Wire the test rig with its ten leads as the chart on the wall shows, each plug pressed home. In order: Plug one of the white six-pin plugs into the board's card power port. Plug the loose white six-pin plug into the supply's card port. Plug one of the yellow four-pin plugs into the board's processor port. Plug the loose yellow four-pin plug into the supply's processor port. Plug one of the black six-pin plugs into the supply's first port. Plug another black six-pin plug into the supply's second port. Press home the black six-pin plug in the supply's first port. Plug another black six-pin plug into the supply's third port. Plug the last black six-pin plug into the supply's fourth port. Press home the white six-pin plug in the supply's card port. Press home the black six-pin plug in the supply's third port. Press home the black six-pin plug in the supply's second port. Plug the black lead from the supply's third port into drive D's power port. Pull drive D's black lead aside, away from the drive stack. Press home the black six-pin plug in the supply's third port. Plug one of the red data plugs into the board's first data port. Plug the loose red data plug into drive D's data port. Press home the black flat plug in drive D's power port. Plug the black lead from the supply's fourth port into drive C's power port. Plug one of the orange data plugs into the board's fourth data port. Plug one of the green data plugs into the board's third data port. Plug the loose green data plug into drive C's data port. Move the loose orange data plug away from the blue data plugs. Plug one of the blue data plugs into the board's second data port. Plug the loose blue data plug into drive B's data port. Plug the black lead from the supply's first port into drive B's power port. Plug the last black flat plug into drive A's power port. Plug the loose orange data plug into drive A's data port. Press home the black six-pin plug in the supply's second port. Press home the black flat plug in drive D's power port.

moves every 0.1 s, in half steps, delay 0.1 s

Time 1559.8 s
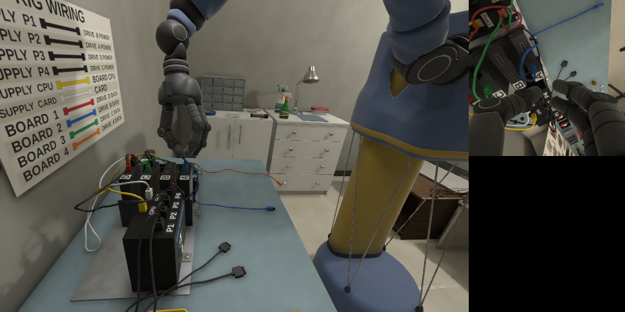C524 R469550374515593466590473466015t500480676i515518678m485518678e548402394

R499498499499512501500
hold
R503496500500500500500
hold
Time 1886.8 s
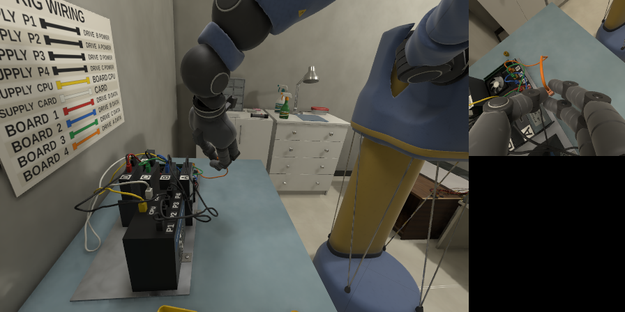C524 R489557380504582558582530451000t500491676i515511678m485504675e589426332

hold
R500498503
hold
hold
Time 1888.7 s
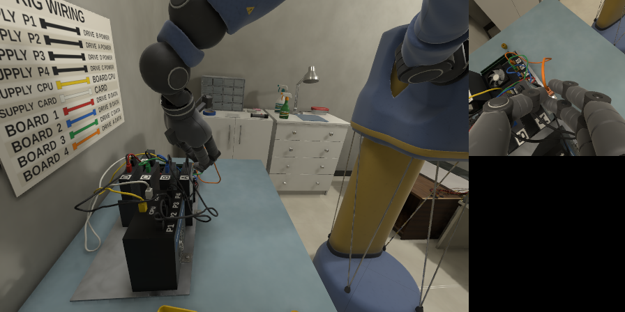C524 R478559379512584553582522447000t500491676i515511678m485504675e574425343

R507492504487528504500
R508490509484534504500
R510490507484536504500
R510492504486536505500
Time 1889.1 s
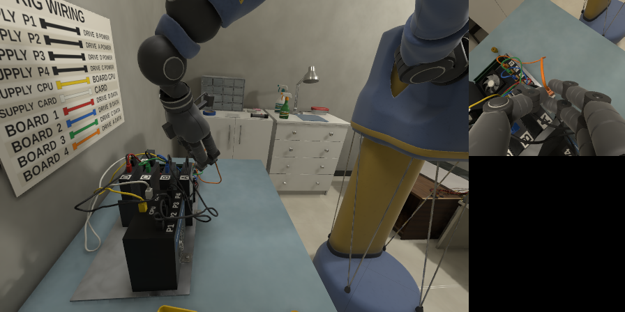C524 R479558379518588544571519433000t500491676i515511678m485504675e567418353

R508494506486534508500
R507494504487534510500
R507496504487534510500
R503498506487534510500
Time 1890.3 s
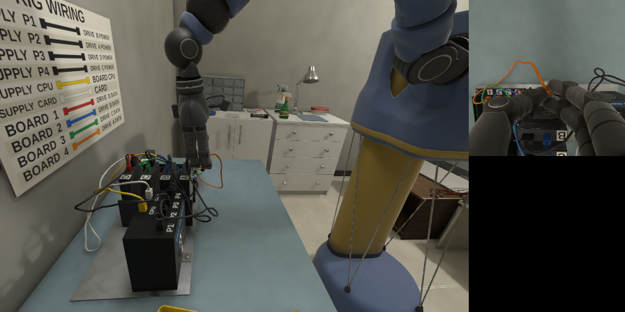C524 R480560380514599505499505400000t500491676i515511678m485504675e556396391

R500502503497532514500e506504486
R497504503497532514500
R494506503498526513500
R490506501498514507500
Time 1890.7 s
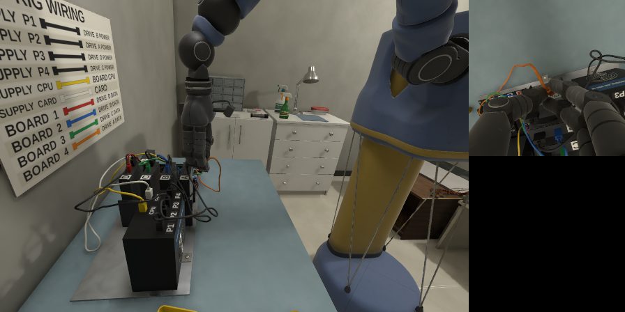C524 R479561380504600500474501403000t500491676i515511678m485504675e559393391

R490506501t500513494i500487495
R494504503
R499498501
hold
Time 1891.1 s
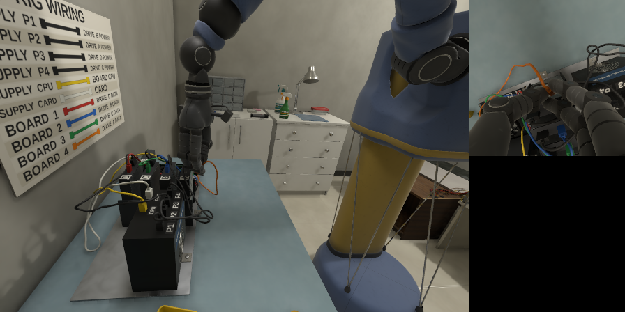C524 R477563380501600500468500405000t500492676i515511679m485504675e557394392

hold
hold
hold
R500500503t500511495i500488495m500497499
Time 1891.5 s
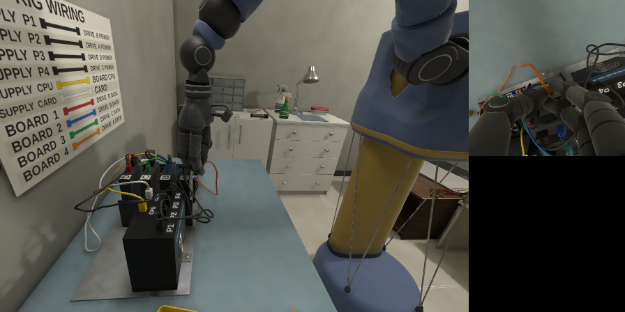C524 R477563380501600500468500405000t500492676i515511679m485504675e558394392

R499500501501502501500t500510495m500498499
R496498501t500509496i500489496m500499500
R496496501
Rt500508496i500490496
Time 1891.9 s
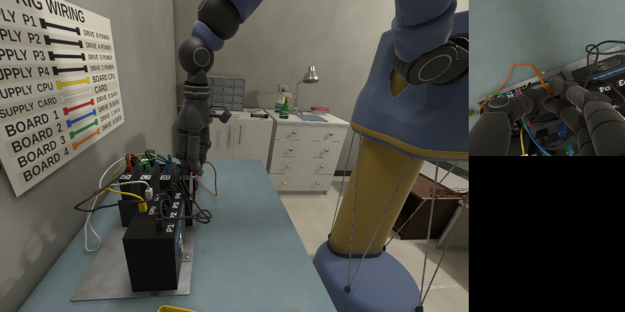C524 R476564380500600500468500405000t500491676i515512679m485505676e557395391

R499498501
R499496501
R499496501t500508497m500499500
R499496501
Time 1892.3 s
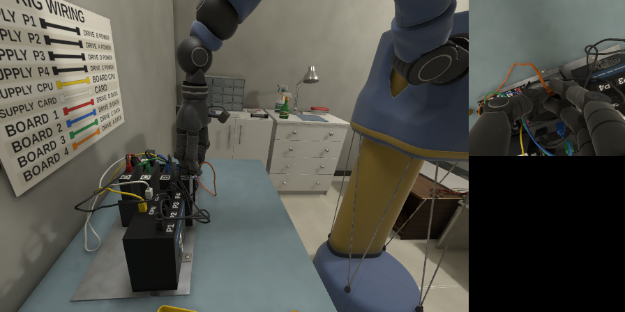C524 R475564380500600500468500405000t500491676i515512679m485505676e557395391

R497496503
R497494503
R496494501
hold
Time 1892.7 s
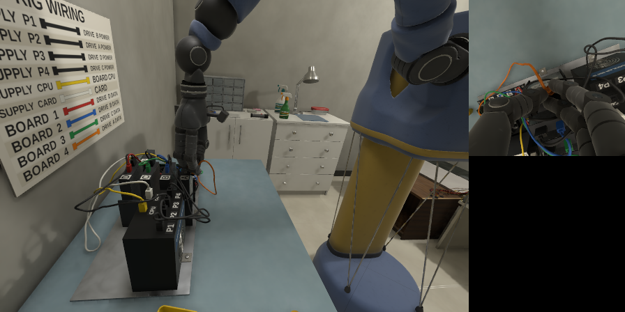C524 R475563380500600500468500405000t500491677i515511679m485505676e557395391

R497494500
R496494501
R496494501
hold
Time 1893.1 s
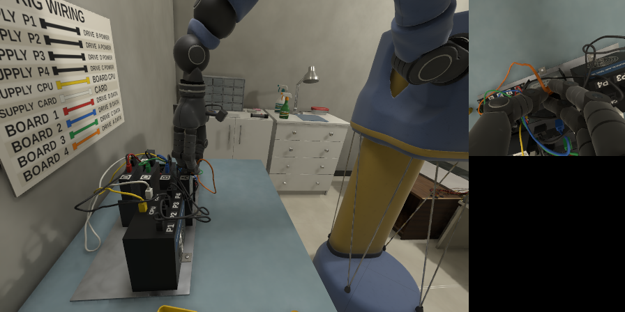C524 R474563380500600500468501405000t500491677i515511679m485505676e556395391

R499496501499500501500
hold
hold
hold
R499494501
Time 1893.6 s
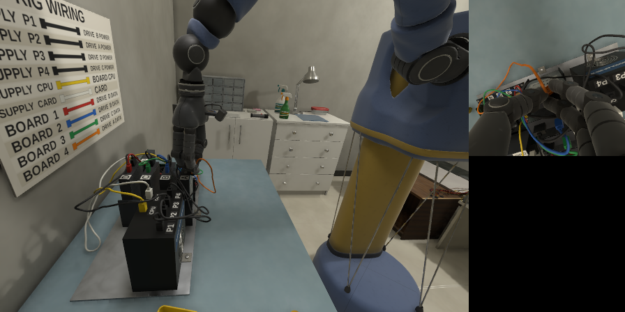C524 R474563380500600500468500405000t500491677i515511679m485505676e556395392

R497494503
R496494501
hold
R497496503
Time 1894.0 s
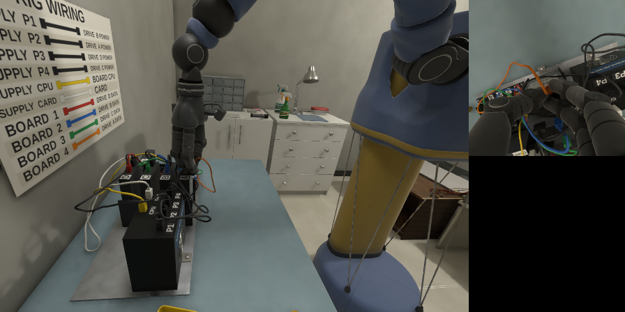C524 R473562380500600500468500405000t500491677i515511679m485505676e556395392

hold
R500496503
hold
hold
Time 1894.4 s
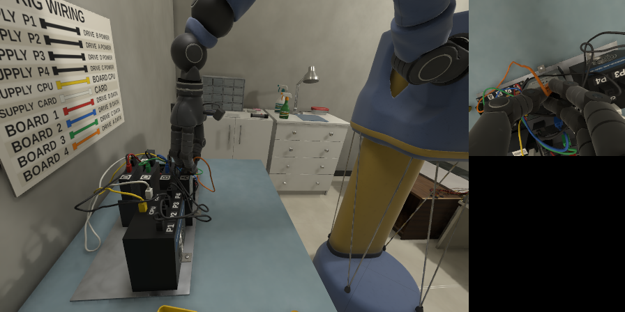C524 R472562380500600500468500405000t500491677i515511679m485505676e556396392

Rt500512494i500487495m500496498
Rt500515493i500485494m500494497
Rt500515492m500494497
hold
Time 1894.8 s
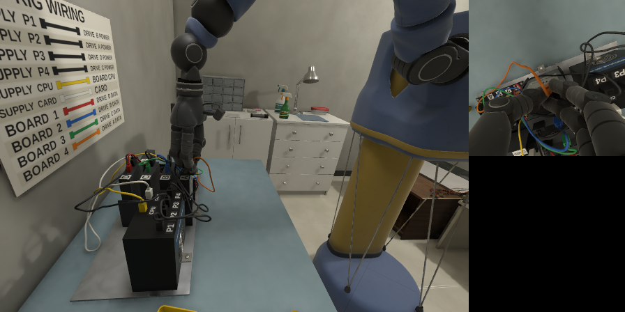C524 R472562380500600500468500405000t500492676i515511679m485504676e556395392

hold
R508492503500496500500
R516490504500492500500
R518488504499480499500
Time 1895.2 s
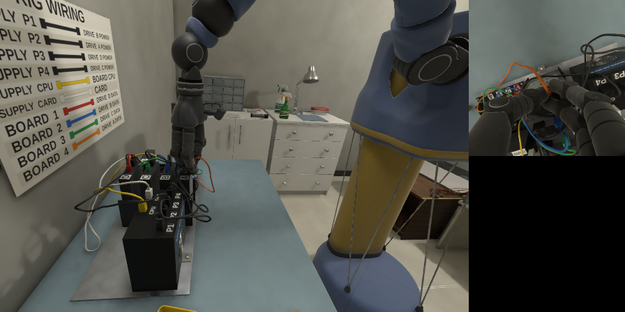C524 R473562380500600500470500405000t500492676i515512679m485504676e556395392

R516490504499470499500
R513490504499464499500
R510492504499462499500
R507494504497464497500
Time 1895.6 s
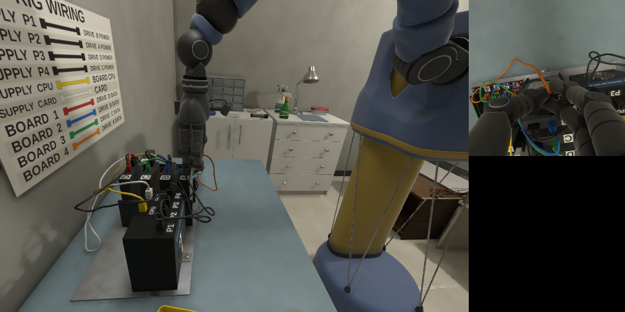C524 R476560380501600499492499400000t500492676i515512679m485504676e559394389

R507494504497464497500
R506494503497464497500
R507494502500464497500
R504496501500462497500
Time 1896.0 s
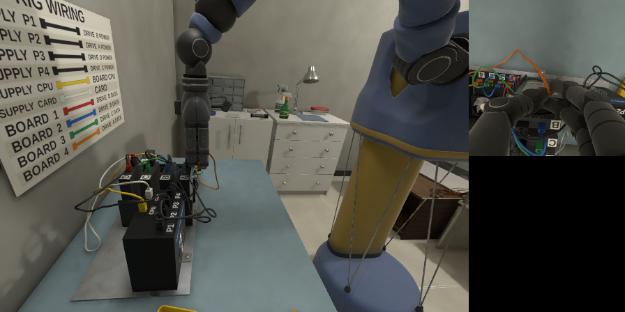C524 R477560380504600498519498402000t500492676i515512679m485504676e560395386

R503496500499462499500
R503496503499464499500
R503496503500464497500
R503496500500464497500
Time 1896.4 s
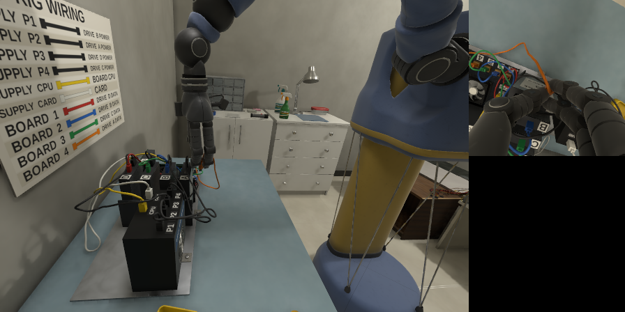C524 R478560380506600500546497411000t500492676i515512679m485504676e561398381

R503496500500464497500
R503496500500464497500
R503496500500464497500
R503496500500462497500
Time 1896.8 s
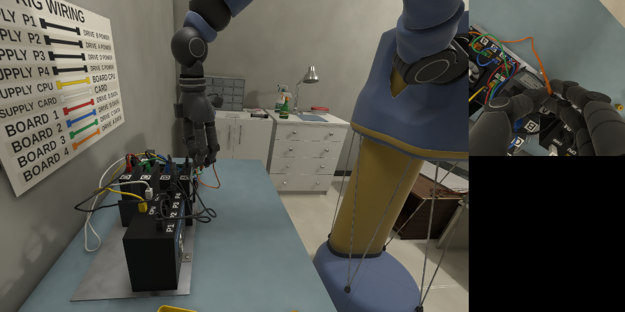C524 R478559380508600502568496427000t500493676i515512679m485504676e562401375

R503496500500466497500
R501496501499480499500
R503496503
R503496503500498500500
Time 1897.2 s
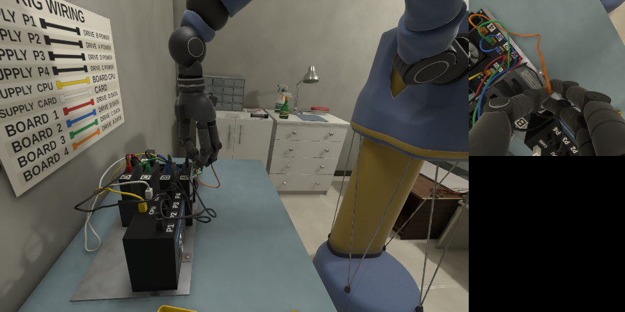C524 R478559380509600503581495442000t500493676i515512679m485504676e563403371

hold
R500496503
R489498503509500494500
R477500500516498490500
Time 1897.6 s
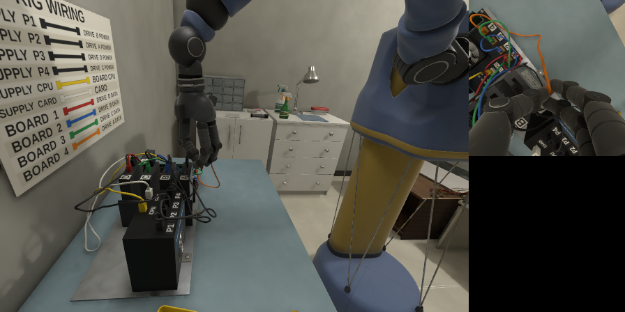C524 R478559380509599504582495442000t500493676i515512679m485504676e563404371

R473502498514498492500
R480502500507498496500
R484496501
R487494501
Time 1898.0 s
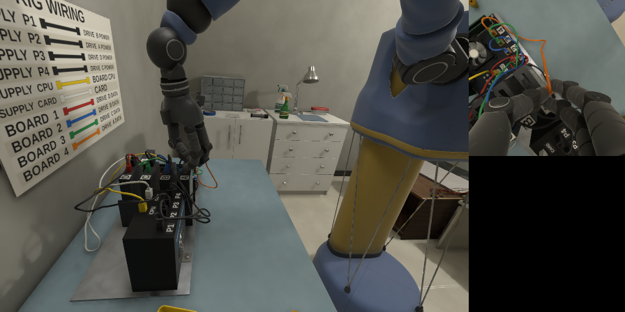C524 R472560379515598513582495443000t500493676i515512679m485504676e559409370

R487496501
R484500501
R483500500
R486498500
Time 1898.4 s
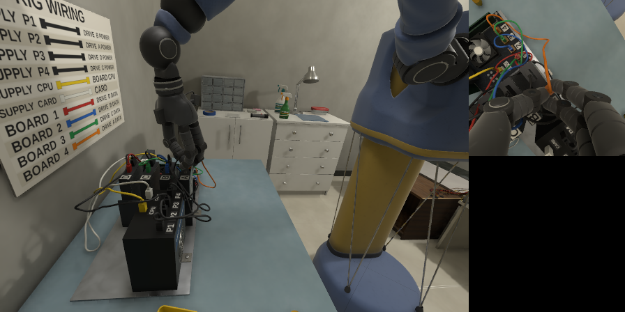C524 R469560379514598513582495443000t500493676i515512679m485504676e556411371

R493496501
hold
hold
R501496501
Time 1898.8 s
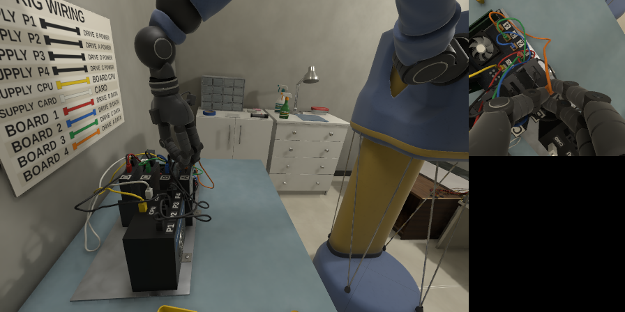C524 R467560379514598513582495443000t500493676i515512679m485504676e555412372

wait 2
R501498501
R501498501
R501500501
R501500501
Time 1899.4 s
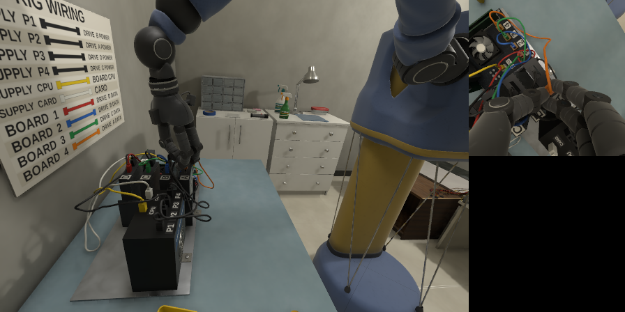C524 R467560379514598513582495443000t500493676i515512679m485504676e555412372

hold
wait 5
R504496501
hold
hold
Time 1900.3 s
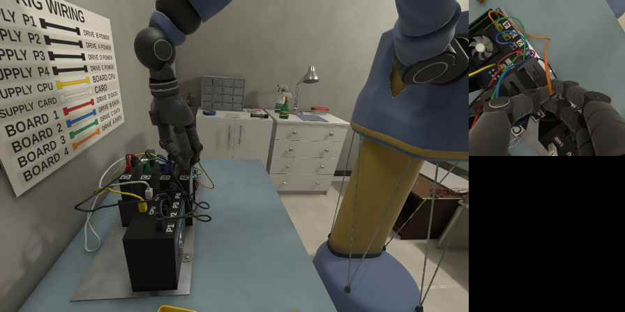C524 R467561379514598513582495443000t500493676i515512679m485504676e555412372

hold
Rt500516491i500482492m500492496
R500498503t500517491i500481492
R500498503500504500500
R503498503500506500500
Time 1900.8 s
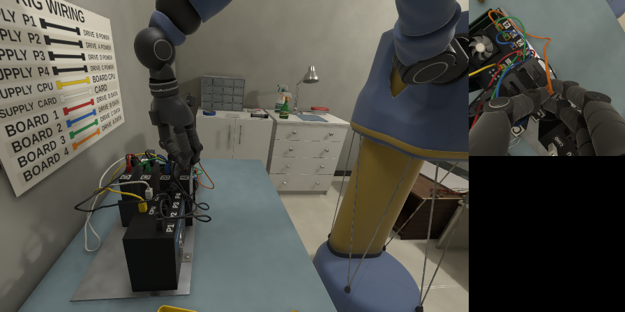C524 R467561379514598513582495443000t500493675i515512679m485503675e555412372

R504498501500498500500
R504498501500490500500
R501498501500498500500
R500500503500508500500
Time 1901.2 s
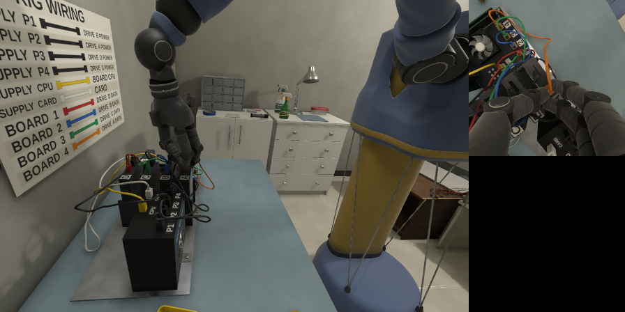C524 R467561378514598513583495444000t500493675i515512679m485503675e555413371

R501500504499502499500
R503500503499492501500
R501500501499498501500
R503498503500506500500
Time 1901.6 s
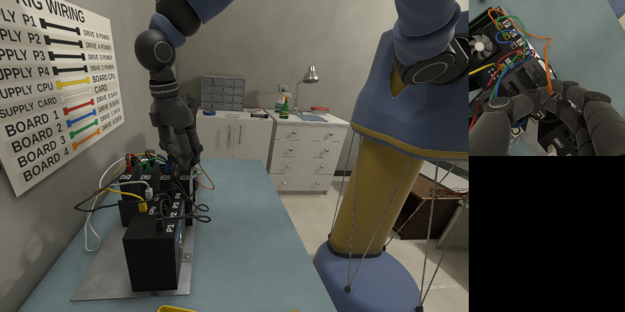C524 R467562379514598513583495444000t500493675i515512679m485503675e555413371

R501500504
R501502501500498500500
hold
hold
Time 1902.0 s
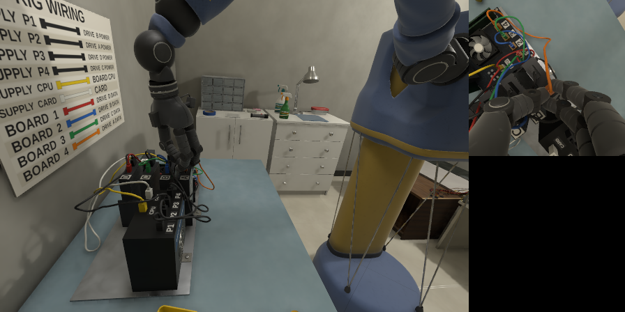C524 R467562379515598512582495443000t500493675i515512679m485503675e554413372

hold
Rt500522488i500476489m500488494
Rt500523487m500487493
R503500503500504500500t500523487
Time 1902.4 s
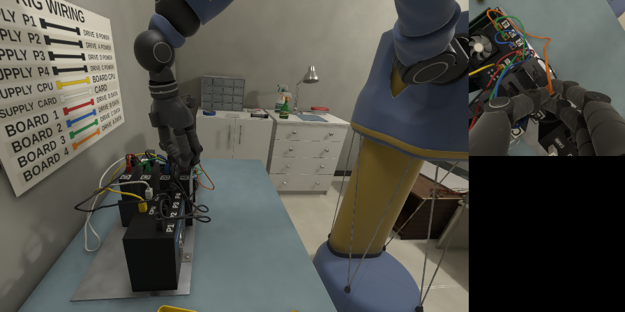C524 R467562379515598513582495443000t500494675i515512679m485503675e554413372

R503502503500506500500
R503502503499498501500
R503502503499490501500
R501502501500498500500
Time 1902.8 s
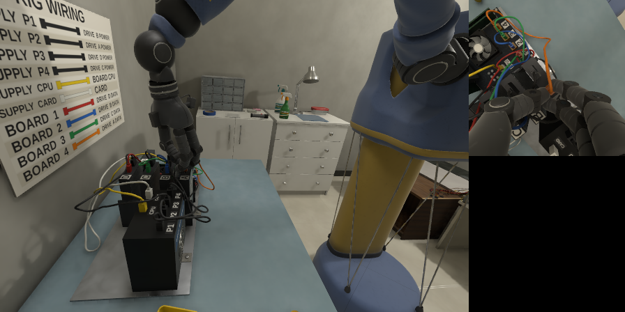C524 R467562379514598512582495443000t500494675i515512679m485503675e554413372

R501504501500508500500
R503504503500502500500
R504504501500492500500
R503504500499496501500
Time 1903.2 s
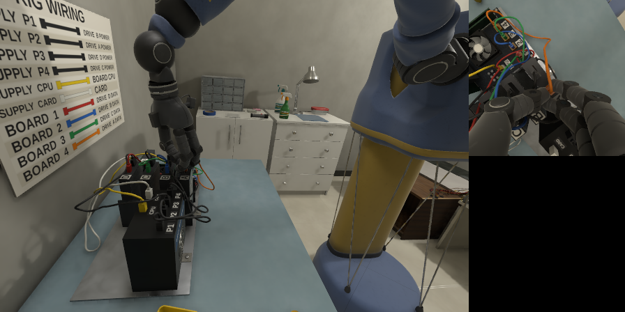C524 R467562379515598513582495443000t500494675i515512679m485503675e554413372

R503506503499506501500
hold
R501506501500500500500
hold
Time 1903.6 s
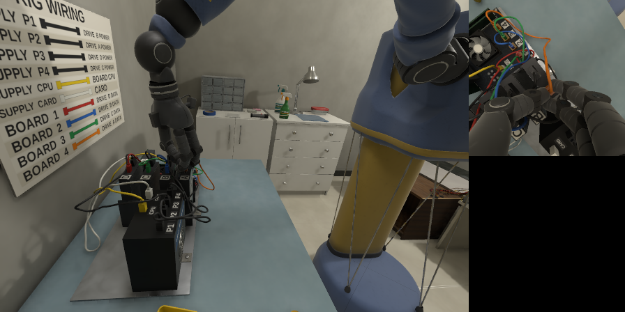C524 R467562379515598512581495442000t500494675i515512679m485503675e554413373

R503506500500498500500
hold
hold
R501506501500504500500t500525485i500473487m500485492
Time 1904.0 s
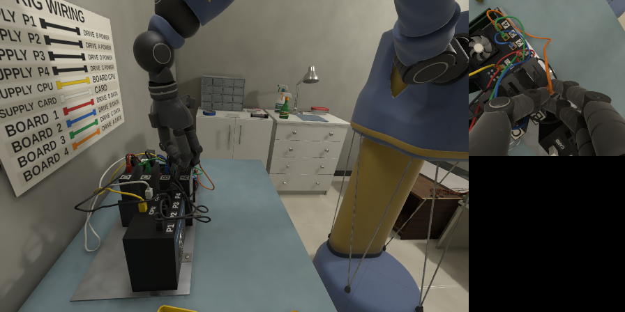C524 R467562379515598513582495443000t500494675i515512679m485503675e554414372

R500506500503508500500t500526485
R500508500503510500500
R503506500500510500500
R504506501500502500500
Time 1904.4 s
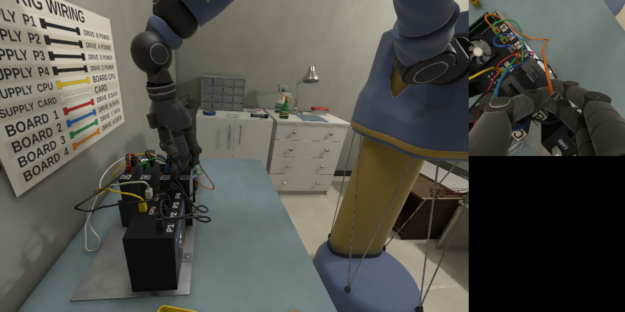C524 R467562379516598514578496438000t500494675i515512679m485503675e553414373

R503508503500490500500
R503506500499484501500
R503504500499486501500
R503504500499496501500
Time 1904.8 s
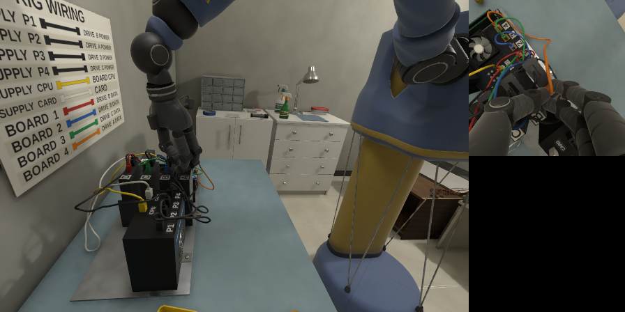C524 R467563378516598515582495443000t500494675i515512679m485503675e553415372

R503504500499506501500
R503504503500512500500
R501506504500510500500
R501506501499498501500
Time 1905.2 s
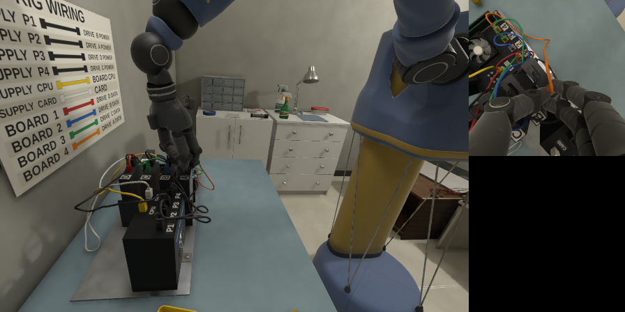C524 R467563379516598514580495440000t500494675i515512679m485503675e553414372

R503504500499488501500
R503504500500494500500
R501506501500504500500
hold
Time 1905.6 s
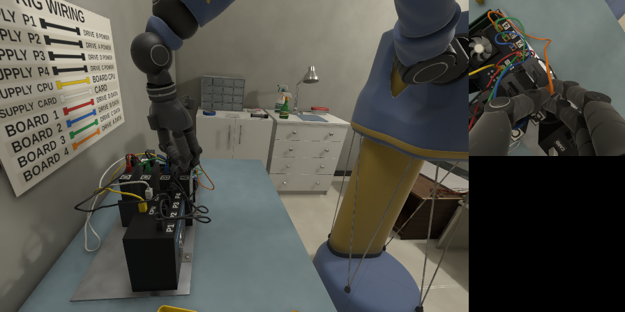C524 R467563378516598515582496442000t500494675i515512679m485503675e553415371

hold
R503506503496504501500
R503506503494504500500
R503506503494498500500
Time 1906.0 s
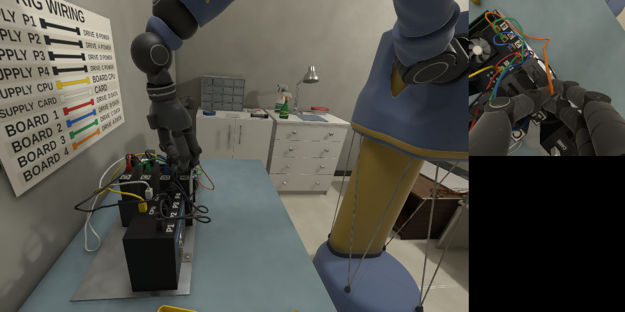C524 R467563379516598513580495440000t500494675i515512679m485503675e553414373

R503508503497494500500
R503508503499498501500
R503508503499506501500
R503508503500502500500
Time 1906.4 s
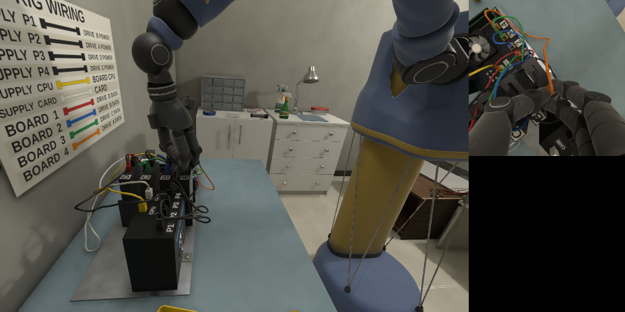C524 R467563379516598512581494441000t500494675i515512679m485503675e552414373

R501510501500496500500
hold
R504508501499500501500
R503506503499502501500
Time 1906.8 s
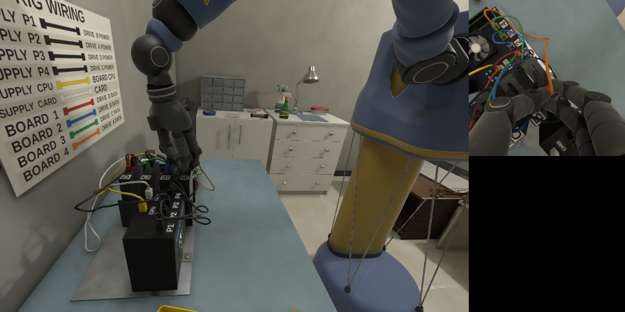C524 R467564378516598513581494442000t500494675i515512679m485503675e552415373

hold
hold
hold
R503508503
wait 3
R503506503t500522487i500475488m500487494
R503504503t500508494i500487493m500498498
R503500503t500492500i500501498m500511502
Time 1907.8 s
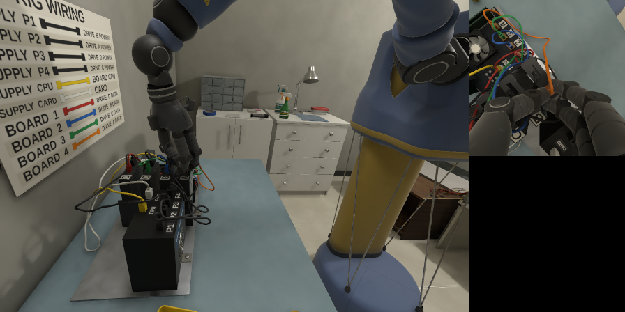C524 R467564379516598512581494441000t500494675i515512679m485503675e552415373

R503496503t500487502i500506499m500515503
R503490503t500486503i500507500
R504480501t500488503m500511503
R506472497t500491502i500502500m500507502
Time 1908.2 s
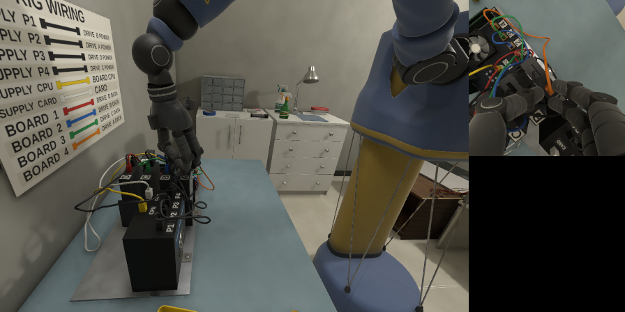C524 R467563378516598512581494441011t500483676i515518678m485515677e553414373

R506466492m500502501
R510460487i500499500
R513454485m500499500
R519444485t500501500
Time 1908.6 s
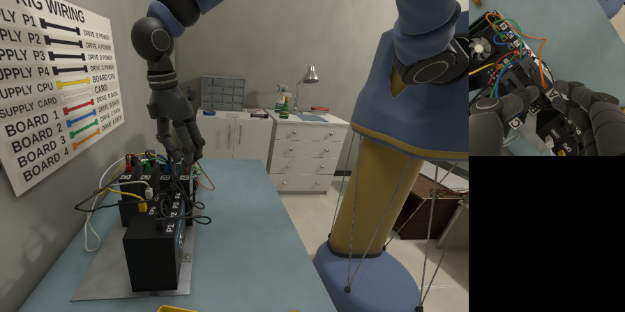C524 R468556376516598512581494441020t500476677i515519678m485519678e556410374

R519442487t500504499
R513462496
R506486500t500503499
hold
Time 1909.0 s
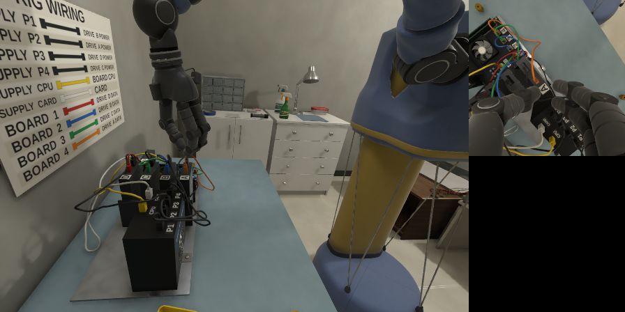C524 R471547374516598512581494441017t500479677i515518678m485519678e561403374

Rt500501500
hold
hold
hold
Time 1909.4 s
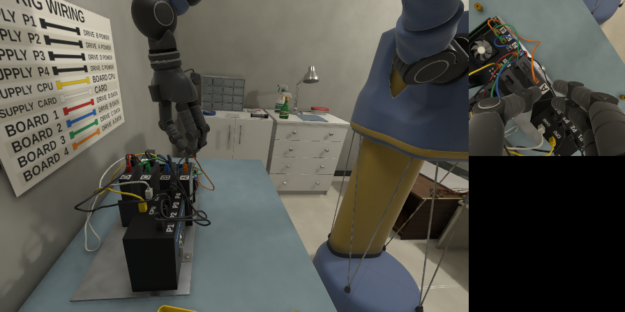C524 R471547373516598512580494441016t500480676i515518678m485519678e561403374

R503494503
R503496503
hold
hold
hold
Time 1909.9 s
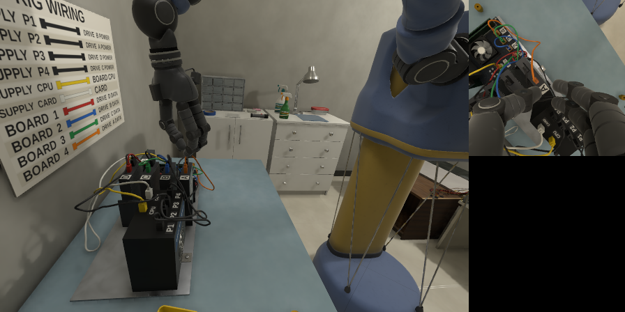C524 R471547373516598512580494441016t500480676i515518678m485519678e561403374

R499498476491496503500t500498500i500502500m500502500
R495502449486492505500
R494502439484492507500i500502500
R494504439483492505500
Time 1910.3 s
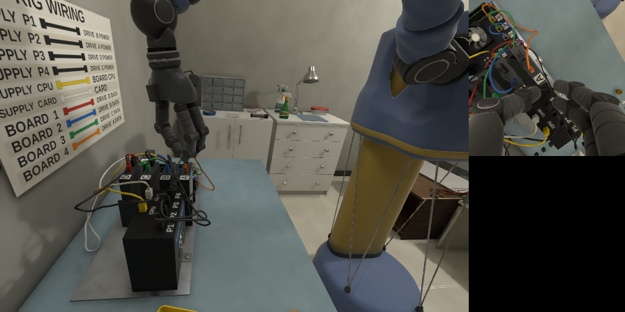C524 R470548366513599506583492444019t500479677i515520678m485520678e561403374

R494504439480492505500e477510520
R494504442480492505500e476512518
R495502441482492507500e477514514
R494502439482492507500e476518512
